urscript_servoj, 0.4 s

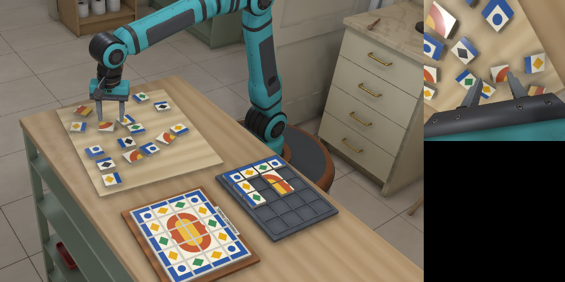R joints 5 12 90 -1 78 128, 772 -88 920, 0 1 -100, 73 -68 -1, 53. Camera 1524 988 1824, -60 -53 -60, -71 70 9
servoj([0.0955, 0.2052, 1.5691, -0.0120, 1.3656, 2.2294])
rq_move(132)

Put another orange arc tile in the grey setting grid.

servoj([0.1149, 0.2209, 1.5685, -0.0200, 1.3476, 2.2250])
